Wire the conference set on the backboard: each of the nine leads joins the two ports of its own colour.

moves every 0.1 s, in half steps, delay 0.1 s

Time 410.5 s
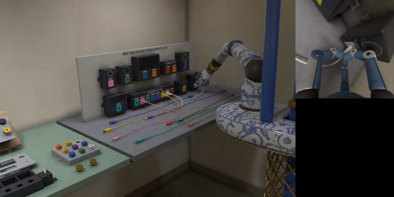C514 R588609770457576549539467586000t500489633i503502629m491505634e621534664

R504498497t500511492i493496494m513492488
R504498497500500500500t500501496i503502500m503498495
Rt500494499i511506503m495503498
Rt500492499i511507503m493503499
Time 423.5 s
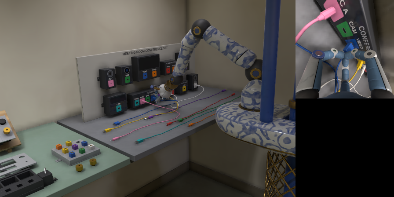C514 R509609692456563564546454576000t500492633i505503631m493506633e564503617

R484498517
R488500514
hold
hold
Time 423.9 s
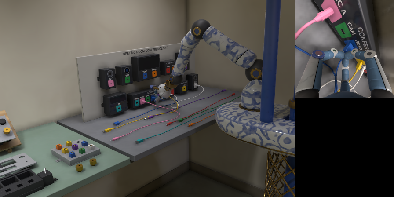C514 R509609693457563564546454576000t500492633i505503631m492506633e564503617

R495500504t500514490m518488483
R502498496t500509493i491494492m512491488
R504498497t500499497i501500498m501497495
Rt500492499i509505501m493502498
R502500496t500491500i510506502m492503499
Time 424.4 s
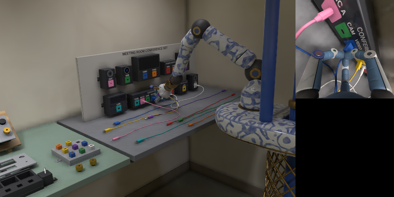C514 R509609693456563565546454576001t500491632i506503630m493506632e565503617

R502498496m491504501
R508488493500498500500
R515474485500494500500m498500500
R519458472498490499500m500499500
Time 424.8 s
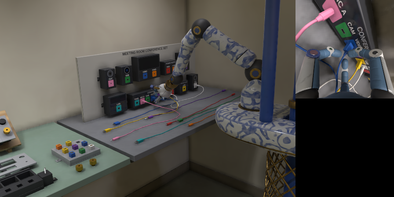C514 R510608692456563564545454577020t500483633i515509633m484510632e567500617

R519450460496484498500
R502452440497476496500
R486460424496468495500
R467474417497464494500
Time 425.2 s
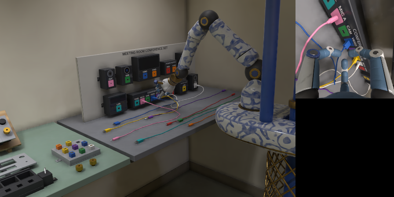C514 R512598681448564557534454582020t500482633i515509633m484509632e577490614

R455484419497462494500
R446494419495460493500
R442500422495462493500
R439504422497462494500
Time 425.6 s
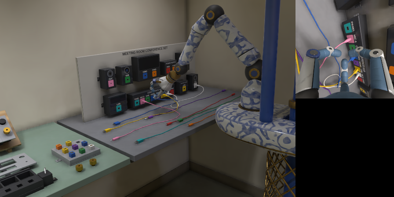C514 R502596664439569539508456589020t500482633i515509633m484508632e580487614

R438506422497462494500
R438506422495462493500
R437504423495462493500
R437506423497462494500
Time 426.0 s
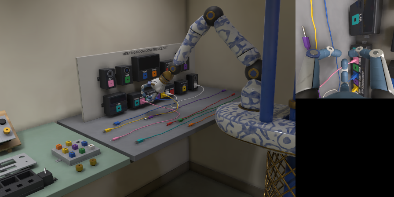C514 R489597647435573521481458589020t500482633i515509633m484508632e579490618

R437506423497462494500
R438506422497462494500
R437504423494462494500
R437506423494462494500
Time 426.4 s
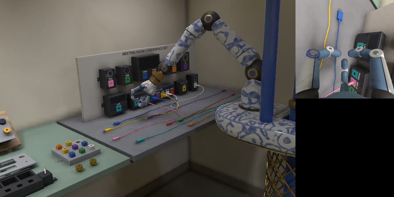C514 R476598630436576502456461581020t500482633i515509633m484508632e575497624

R436506425497462494500
R437508423497462494500e463570532
R437512423497462494500e456582527
R439518427497464494500
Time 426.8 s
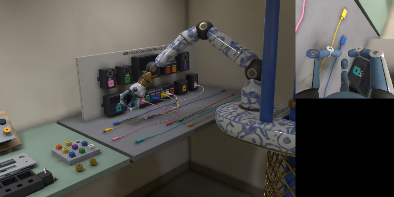C514 R463600614442579483434466567020t500482633i515509633m484508632e567511631

R441522428497464494500
R447530438497468496500
R456538454497474496500
R471540469499480497500
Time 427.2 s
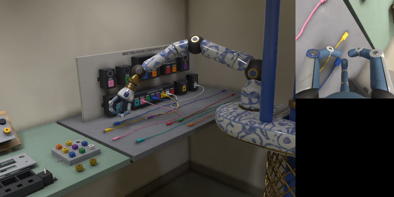C514 R451605600451581468418470549020t500482633i515509633m484508632e556529628

R484534483501488498500
R494520494
hold
hold
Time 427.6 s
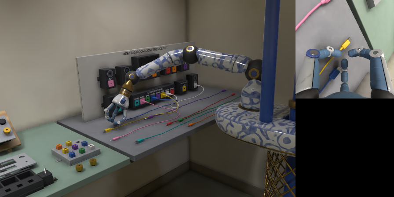C514 R448611596455582465414472543020t500482633i515509633m484508632e553535626

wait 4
R500498500
hold
hold
hold
R500500500500498500500
R497504496500494500500
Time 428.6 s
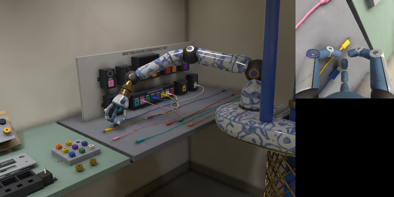C514 R448610597455582465414471543020t500482633i515509633m484508632e553535626

R497506494500494500500
R495508493500494500500
R495506493500494500500
R495508493500492500500
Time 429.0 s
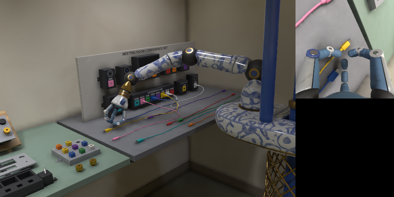C514 R447612595457582462412471539020t500482633i515509633m484508632e551538625

R497508494500494500500
R497508494500494500500
R497506494500494500500
R496508495
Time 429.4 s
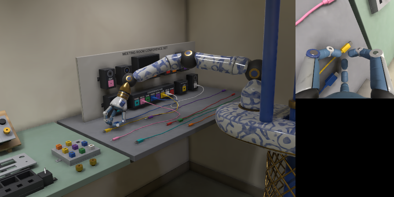C514 R446613594459582460411472534020t500482633i515509633m484508632e550541623

R497508494500496500500
R497508494
R497508496500498500500
R498510499
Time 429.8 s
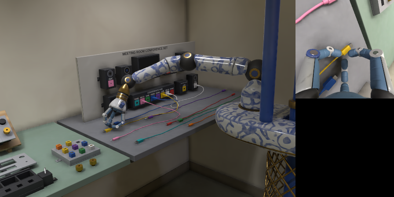C514 R445615593460582459410472533020t500482633i515509633m484508632e549543622

R498510499
R498510499
R498510499
R498510499
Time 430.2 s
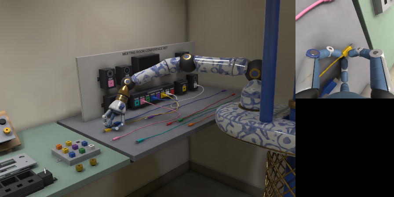C514 R445617593460582459410472533020t500482633i515509633m484508632e548545621

R499510497
R501510498
R500500500m500500501
Rm500500501
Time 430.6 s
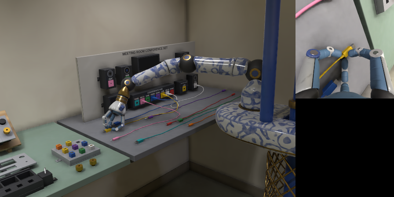C514 R445618592460582460410472533019t500483632i515509633m485509632e548545621

hold
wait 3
R499502497t500501500i499499500m501499500
R499504497499500502500t500505500i496497500m504497500
R499506497
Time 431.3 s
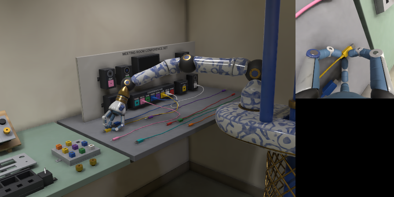C514 R445618592460582459410472533018t500483632i515509633m485509633e548545621

R501508498t500504500i495498500m504497500
Rt500504500i498499500m504497500
Rt500502498i495498497m504497497
Rt500502498i494497496m505496496
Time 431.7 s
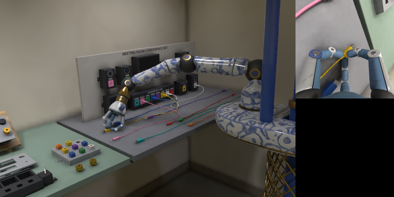C514 R445618592459582459410471533012t500487633i513507633m488508634e548545621

hold
Ri496498498
hold
R501500498i499499500
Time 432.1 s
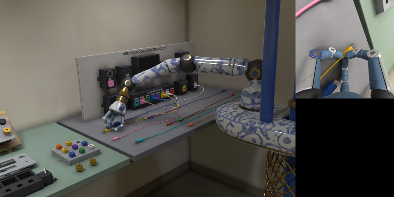C514 R445618592459582459410471533009t500487632i510506630m489507632e548545621

R502492501
R505484503i499499501m503498498
R507476508t500503498i498499500m503498498
R509472509t500504498i496498498
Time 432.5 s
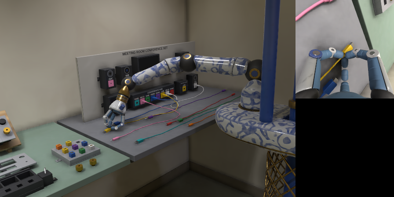C514 R446616593459582459410471533006t500488631i509505631m491505631e549543622

R509472509t500504498i495498497m504497497
R507476508t500504498i495498497m505496496
R506482506t500504498i496498498m506496496
R504490505t500505497i496498498m507495495
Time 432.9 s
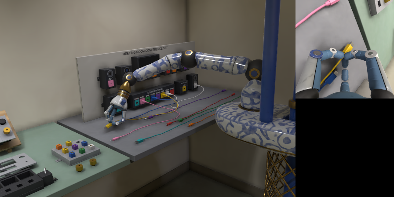C514 R447611595459582459410471533003t500489631i506503629m491506631e551539624

Rt500506497m508495495
Ri495497497m509494494
Rt500507496i494497496m510493493
Rt500508495i493496495m511493492
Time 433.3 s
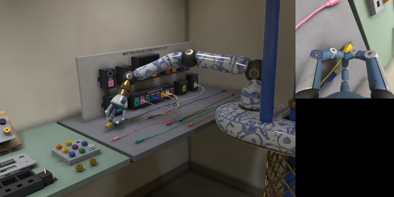C514 R447611595459582459410471533002t500490632i505503629m492506632e551539625

Ri492496495m511492491
R504488502t500509494i492495494m512492490
R510466507500502500500
R524446524499510502500
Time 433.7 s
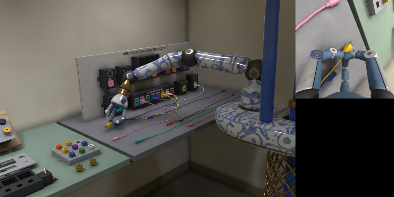C514 R448608595459582459410471533001t500490632i505503629m492506632e552536625

R544436546498518504500
R561442564498522504500t500510493i491495493m513491489
R573456575498524504500
R576472579498526504500t500511492i489494491m515490487
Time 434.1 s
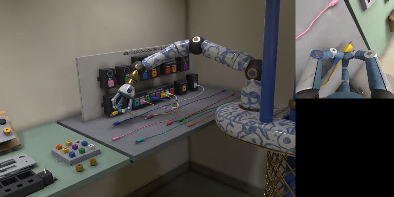C514 R460597607451580466417469547001t500490632i505503629m492506633e566520635

R578484582498526504500t500513491i488493490m516489485e586446543
R578488582498528504500t500509494i491495494m512491490e584454538
R578492582498528504500e583456528
R577494582498526504500t500510493m513491489
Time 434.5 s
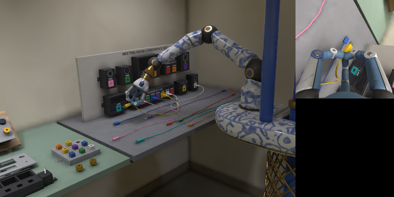C514 R476594625442578476429467563001t500490633i505503630m492506633e584509643

R578496582498526504500
R580496583500528504500
R579498581500528504500
R578500580500526504500
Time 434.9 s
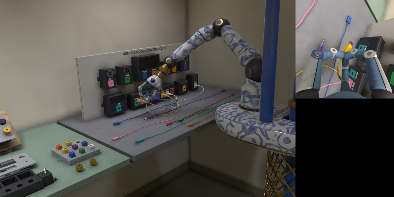C514 R492594642436576488444465575001t500490633i505503630m492506633e600502645

R578500582500528504500
R579500585501528503500
R578500582501528503500
R578500582500528504500
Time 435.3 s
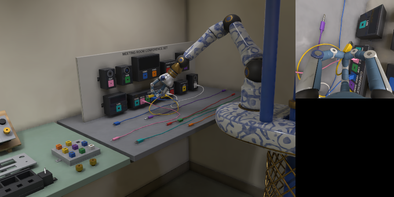C514 R508594659433574501461464585001t500490633i505503630m492506633e614498646

R578500582500528504500
R578500582501528503500
R577500582503526504500
R578500580503526504500
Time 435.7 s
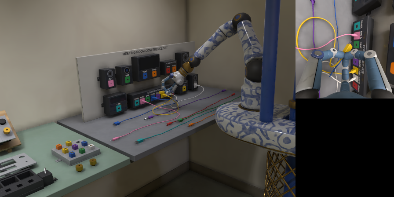C514 R524594677432572514480463590001t500490633i505503630m492506633e626498646

R580500583503528504500
R578500582503528504500
R578500582503528504500
R578502582503528504500
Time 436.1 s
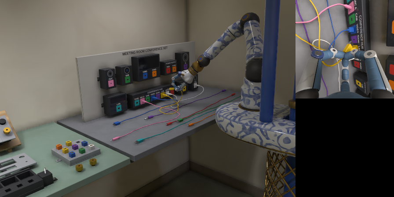C514 R541594694434569529499461592001t500490633i505503630m492506633e636498645

R578504580503528504500
R578504580503530504500
R577506582503530504500
R577510582503528504500i490494492m514490488
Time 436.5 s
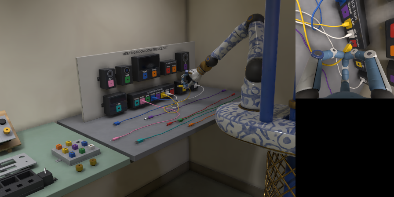C514 R557594711439567543519460590001t500490633i505503630m492506633e643500645

R577516582503528504500i491495493m513491489
R570524580504528502500i490494492m514490488
R557534585504530502500t500511492
R532540580504528502500t500512491i488494490m515490486
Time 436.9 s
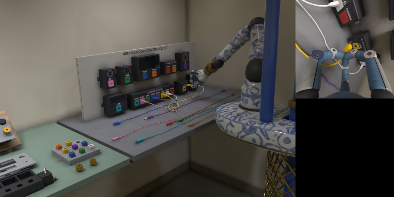C514 R572599729448565555537459583001t500490633i505503630m492506633e645506649

R502546569504522502500t500513490i487493489m517489484
R480542551504516500500t500514489i486492488m518488483
R474532536503512499500
R478518520e454510514
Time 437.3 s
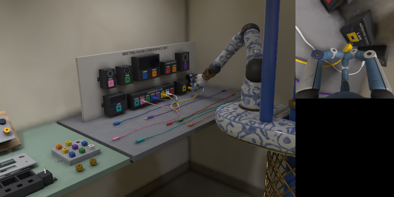C514 R570607741454563563548458577001t500490633i505503630m492506633e635513655

Re475502505
Rt500511492i490494492m514490488
Rt500510493i491495493m513491489
hold
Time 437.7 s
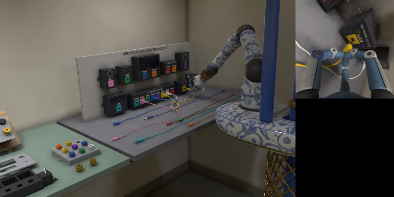C514 R569608742455563563548458577001t500490633i505503630m492506633e632513656

hold
R500500500
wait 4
R495500502503502499500
R491498504504502497500
R489498503504502497500
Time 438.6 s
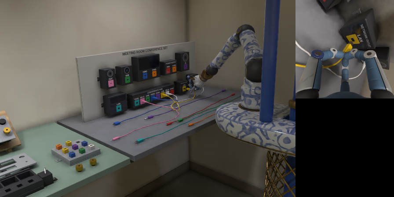C514 R568609742456563564549457576001t500490633i505503630m492506633e630513656

R489498503504502497500
R494500503
R497502505
R502504505
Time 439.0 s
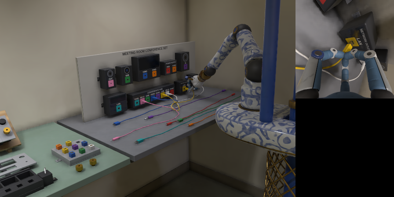C514 R567608743457562566549455575001t500490633i505503630m492506633e627513656

R501504507
R499504506
R500504504
R498502504
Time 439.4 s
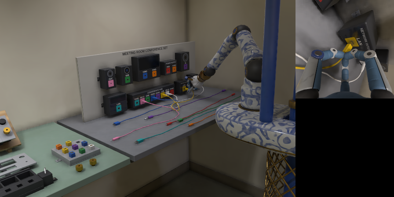C514 R567609745457562566549455575001t500490633i505503630m492506633e627514657

R495500504
R494498503
R494498503
Rt500512492i489494491m515490487
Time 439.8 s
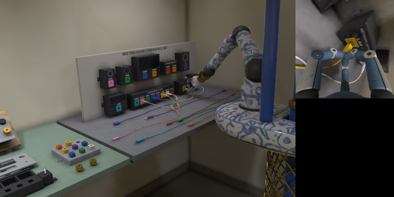C514 R566609745457562566549455574001t500490633i505503630m492506633e626514657

R496500503t500513491i487493490m517489485
Rt500514489i486492488m518488483
hold
R496498503
R495498504
